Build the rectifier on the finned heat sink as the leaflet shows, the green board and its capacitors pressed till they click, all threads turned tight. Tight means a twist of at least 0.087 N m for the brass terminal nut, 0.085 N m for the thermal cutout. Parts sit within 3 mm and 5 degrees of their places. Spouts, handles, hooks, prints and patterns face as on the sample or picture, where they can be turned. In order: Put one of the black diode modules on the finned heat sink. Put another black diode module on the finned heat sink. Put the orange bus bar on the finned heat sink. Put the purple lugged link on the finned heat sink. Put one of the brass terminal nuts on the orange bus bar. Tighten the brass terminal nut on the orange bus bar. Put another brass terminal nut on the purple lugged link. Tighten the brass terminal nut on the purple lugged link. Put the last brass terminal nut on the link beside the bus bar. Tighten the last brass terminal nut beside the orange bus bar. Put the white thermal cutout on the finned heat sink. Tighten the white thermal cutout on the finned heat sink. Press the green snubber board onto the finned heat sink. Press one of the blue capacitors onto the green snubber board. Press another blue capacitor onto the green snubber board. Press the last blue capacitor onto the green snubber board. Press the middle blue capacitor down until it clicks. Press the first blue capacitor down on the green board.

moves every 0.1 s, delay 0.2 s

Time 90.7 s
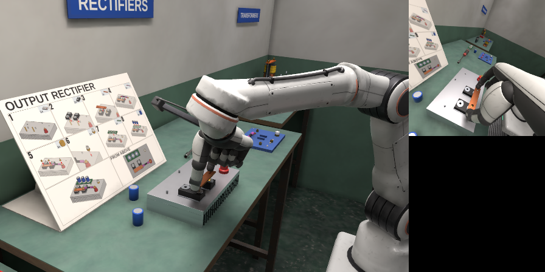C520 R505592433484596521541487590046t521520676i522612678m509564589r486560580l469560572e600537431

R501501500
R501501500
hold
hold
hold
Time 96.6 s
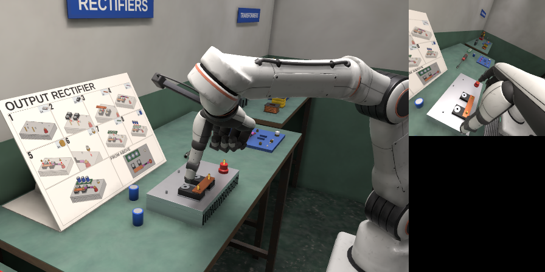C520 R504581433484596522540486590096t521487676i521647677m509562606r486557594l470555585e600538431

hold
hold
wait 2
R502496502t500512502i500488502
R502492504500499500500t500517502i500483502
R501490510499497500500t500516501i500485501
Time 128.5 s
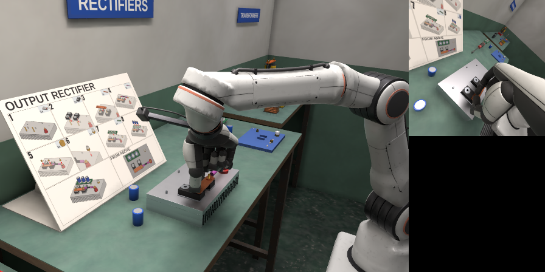C520 R501598428500600500520500598000t524553654i526579657m509564589r486561579l469560572e597539432

Rt500498500i500501500
Rt500497500i500502500
Rt500497500i500502500
Ri500503500
Ri499503500
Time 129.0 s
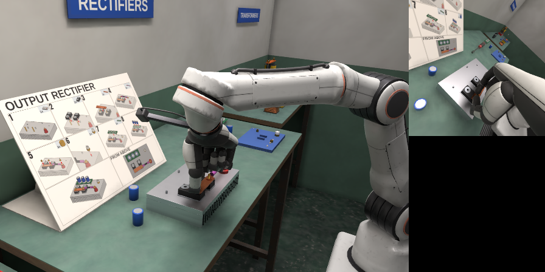C520 R501598428500600500519500598000t524552654i526581657m509564589r486561579l469560572e596539432

Rm500499502r500499502l500499502
Rm500499508
Rm500497511r500497508l501497507
R502499501500498500500m499498510r500498506l501499504
R502498501500494500500m500498505r500496506l501498507
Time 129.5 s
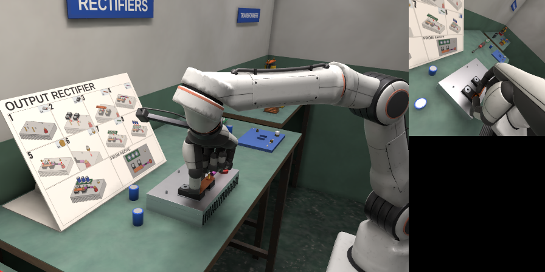C520 R501598428500600500519500598003t524550654i525584657m509563592r486560581l468559573e596539432

R502498501500485500500m500500503r500498505l501499506
R502499501501476500500m500501503
R502499501500468501500r500500503
R501498501500463501500m500501502r500501502l501500501
R501498501500460501500m500501502r500501502
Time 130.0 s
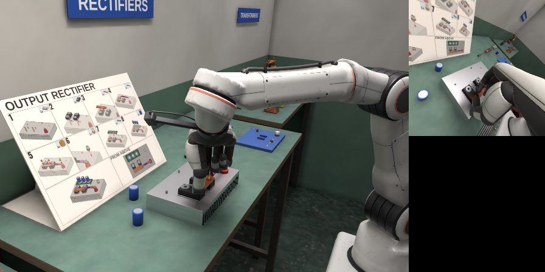C520 R501598428501600500498500600002t524550654i525585657m509561603r486556591l470556583e603536434

R501499500500459501500l500500501
R502498500500457501500
R502498501499458501500
R501498501499461502500r500500501
R500498501499464502500
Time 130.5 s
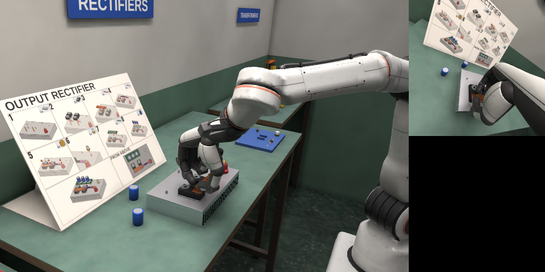C520 R501599428502600501430501572002t524550654i525585657m509562605r486557593l470556585e624530443

R501499501499469501500
R501499502499472501500
R501498502499476502500
R501498501499478502500
R501499501499479501500
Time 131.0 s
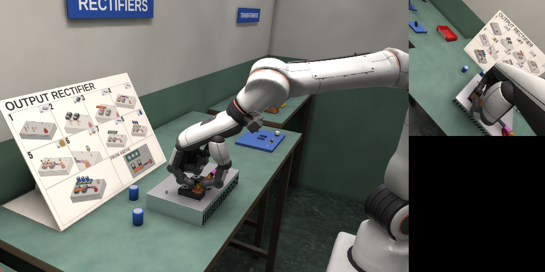C520 R501599428502600501401501516002t524550654i525585657m509562605r486557594l469556585e636529447

R500499501499479500500
R500499501499479500500
R500499501499479500500t500498500i500501499
R501499501499479500500
R501500501499479500500
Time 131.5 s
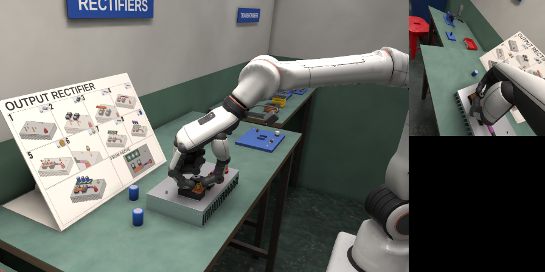C520 R501598428500600501403500476002t524550654i525585657m509562605r486557594l469556585e635529447

R500500501499480500500
R500500501500482500500
R501499501500486500500
R501499500499490500500
R501499500499495499500
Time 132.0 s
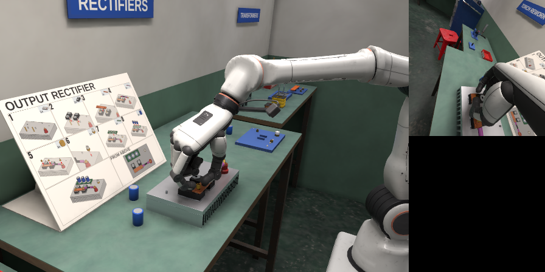C520 R501598428499600501419500442005t524548654i525586656m509562606r486557594l469556585e629529447

hold
hold
R501499501500500500500t500503500i500498500
R502498502500499500500t501505500i501496500
Ri500495500
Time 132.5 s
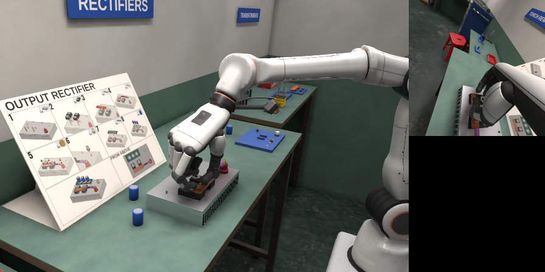C520 R501598428500600500425500434005t524548654i525585656m509562606r486557594l469556585e626529448

R501499501500501500500t500503500i500495500
R501499500500505500500t500503500i500495500
R501499500500508500500i501495500
R501499500500512501500t500499500i500499500
R501499501500517501500t501502498i501498498m500500498r500500498l501500499
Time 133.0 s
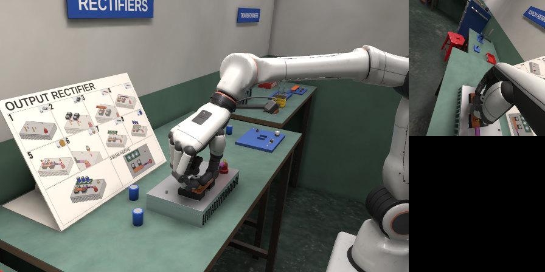C520 R501598428500600500422500437000t524553655i526579657m509562606r486557594l469556585e627529448

R501499501500519500500t501505497i501496497m500499495r500500496l501500496
R501499501500520500500t501503498i501497498r500500496
R501499500500520501500t500504498i500495498m500500495r500500496l501500496
R502499500500520501500t501505498m500500495r500500496l501501496
R502499500501520501500t501506498i501494498r500500496
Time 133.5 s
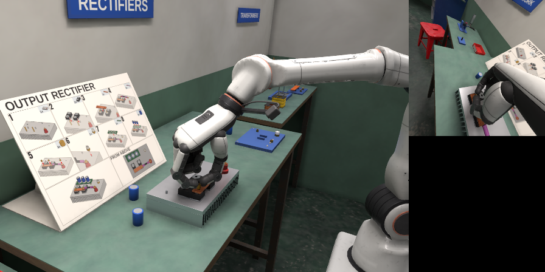C520 R501598428501600500406501466000t524553654i527579656m509561601r486557590l470556581e633529447

R502499501501520500500t501507497i501493497m500500496r499501496l500501497
R501499501500520500500m500500496r499501496l500501497
R501500500500520500500m500500496r499501496l500501497
R501500500501521500500m500501496r500501497l500501497
R501500500501524500500
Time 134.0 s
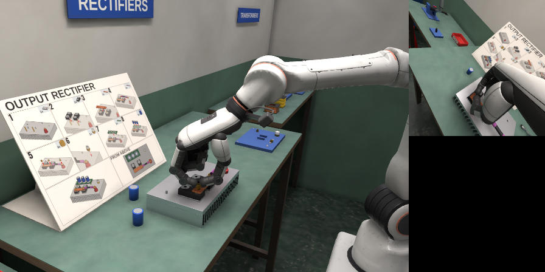C520 R501598428500600499400500503000t524553654i526579657m509562594r486557584l470558576e637529448

R501500501500527500500t502507497m500502498r500502498l500501498
R501500500500530500500
R501500500500535499500
R501500500500540499500m500501499r499502499
R501500500500542499500
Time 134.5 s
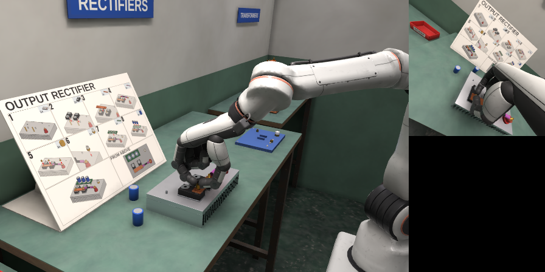C520 R502598428499600500414500551000t524553655i526579657m509564590r486559580l469559573e634529447

R501500499500541499500
R500500499500540499500
R500500499500538499500
R500500499500534498500
R500500499499529498500
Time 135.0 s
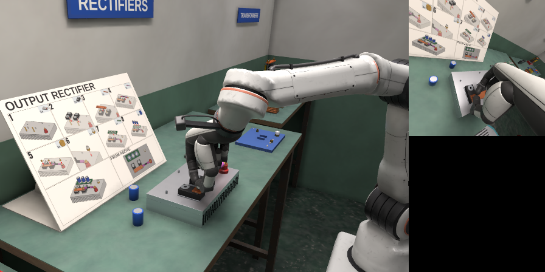C520 R502598428498600500473500596000t524553655i526579657m509565589r485560580l469559572e615532439

R500501499499521499500
R501501499499515499500
hold
R500501499500502498500
hold
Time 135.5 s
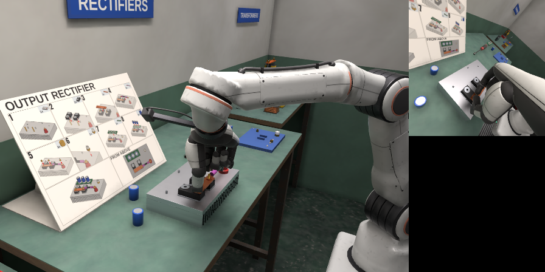C520 R502598428499600500515500599000t524554655i526579657m509565589r485560580l469559572e599537433

R501501500499500499500
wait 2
Rt501505498i501494497
Rt500502499i500498499
Rt500499500i500501500
Rt500498500
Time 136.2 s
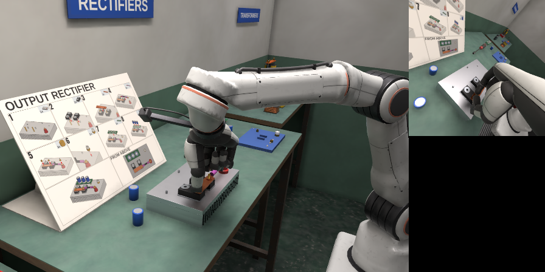C520 R502598428500600500516500599000t524554655i526579657m509565589r485560580l469559572e598538433

Rt500497500i500502500
R501499500t500497500i500503500
Rt500497500i499504500
Ri499504500m500499503r500499502l500499502
Ri500502499m500498509r500499505l501497504
Rm500497511r500499505l501497508
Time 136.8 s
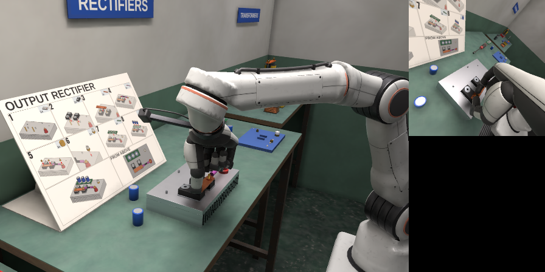C520 R502598428500600500516500599002t524550654i526583657m509565589r485560580l469559572e598538432

R501499501500499500500i500499500m499499510r500498509l501499505
R501499501500496500500m499500503l501500503
R501499500500492500500m500500503r500499507l501500502
R501499500500484500500m500500503r500500503l500500502
R501500500500475500500r500500503l500500502
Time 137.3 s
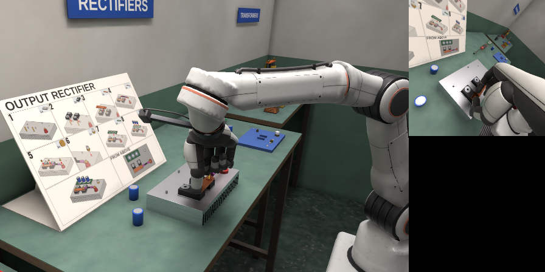C520 R501598428500600500513500599003t524549655i525585657m509562601r486557590l469556580e599538433

R502499501500467501500m500501503l500500502
R502498501500461501500l501500502
R502498501500459501500
R501498501500458501500l501499501
R501498501499457501500
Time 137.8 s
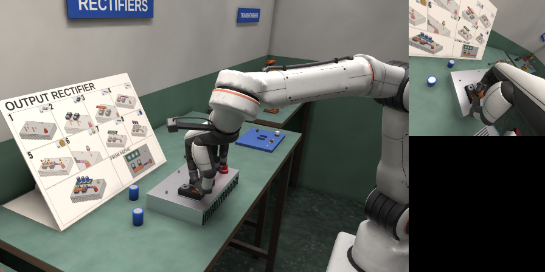C520 R502599428501600500464500593003t524549655i525584657m509562605r486557594l469556583e613532438

R501498501499457501500
R501498501499462502500l500500501
R501498501499467502500
R501499501499471502500
R501499501499475501500
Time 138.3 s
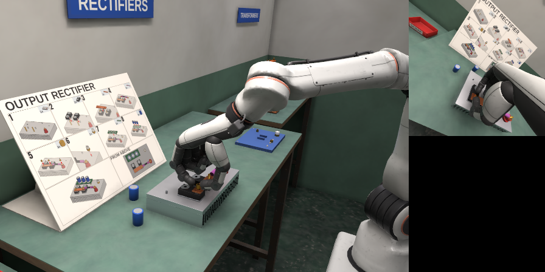C520 R501598428502600501409501542003t524549655i525584657m509562605r486557594l470555584e632529447

R501499501499477501500
R501498502499478501500
R501499502499479501500
R500499501499479501500
R500499501499479500500
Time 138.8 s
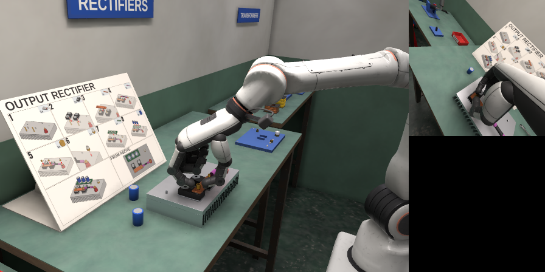C520 R501598428501600501400501496003t524549655i525584657m509562605r486557594l469555585e637529447

R500499501499479500500t501499500i500501499
R501499501499479500500
R501499501499478500500
R500499501499479500500
R500500500499481499500
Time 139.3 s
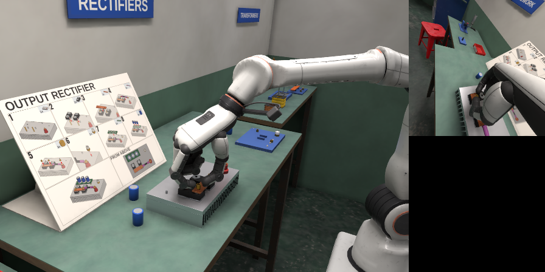C520 R501598428500600501410500457004t524548655i525585656m509562606r486557594l469555585e633529447

R501500500500485499500
R501500501500489500500
R501499501
hold
hold
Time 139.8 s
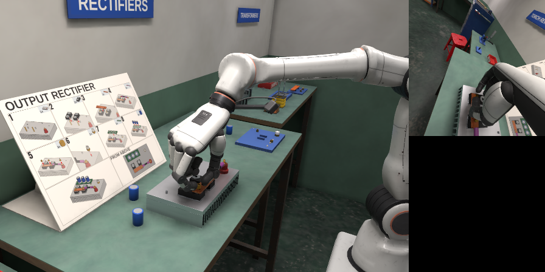C520 R501598428499600501428500431004t525548655i525585656m509562606r486557594l469555585e625529448

hold
hold
hold
R502500500
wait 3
R501498501500499500500t500505500i501496500
R501498501500498500500
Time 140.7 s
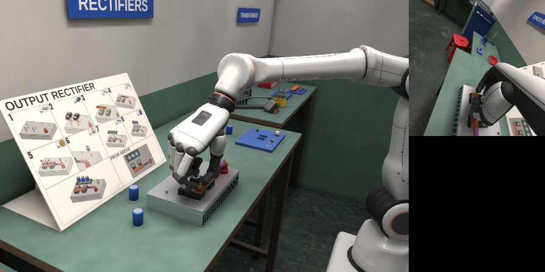C520 R501598428500600500428500430004t525548655i525585656m509562606r486557594l469555585e625529448

Ri500496500
R501500500500502500500t500503500i500496500
R501500500500505500500t500503500i500496500
R502499500500508500500t500498500i501495500
R501499501500513500500t500500499i500499499r500500499
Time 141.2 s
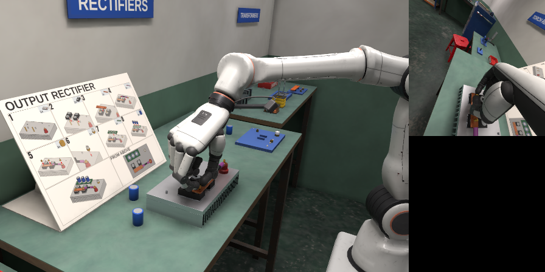C520 R501598428500600500428500431000t525553655i526580657m509562606r486557594l469555585e625529448

R501499501500518500500t500503498i500497498m500500497r500500497l501500498
R502499501500521501500t501507497i501494496m500499495r500500496l501501496
R502499501500522501500t501507497r500500496
R502499501500522501500i501493497m500500495r500500496l501501496
R502499501500521501500t501507497m500500495r500500496l501501496
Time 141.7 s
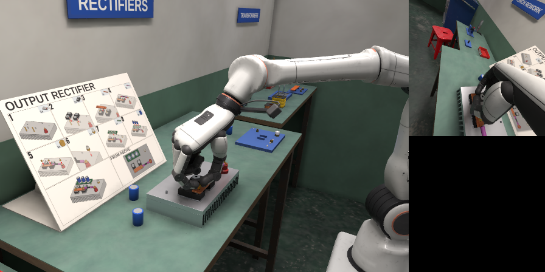C520 R501598428500600500410500455000t524554654i526579656m509562602r486557591l470556582e631529447

R502499501500521501500r500501496
R501499501501521500500m500500496r500501496l500501497
R501499501501521500500m500500496r500501496l500501497
R501500501500521500500
R502500501500522500500m500500496r500501496l500501497
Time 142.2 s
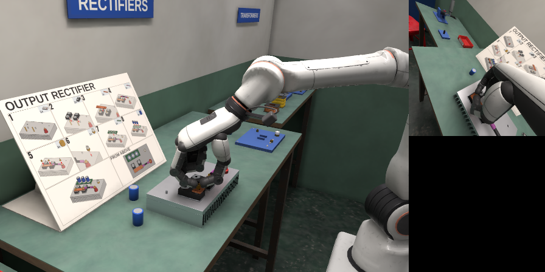C520 R502598428500600500400500494000t524554655i526579657m509562595r486558585l470558576e637529447

R502500501501524500500
R501499501501527500500m500501497r499502498l500501498
R501499501500531500500
R502499500500536500500m500502499r499502499
R501500500500541500500
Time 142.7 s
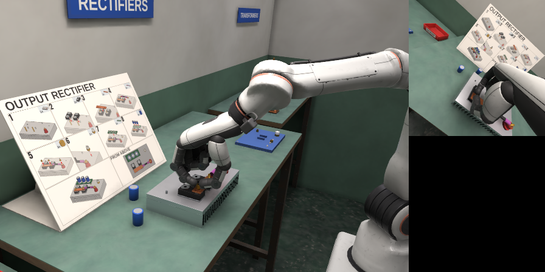C520 R502598428500600500408500539000t524554655i526579657m509562590r486559580l469559573e635529447

R501500500500542499500
R501500500500541499500
R501500499500541499500
R500500499500539498500
R500500499500535498500
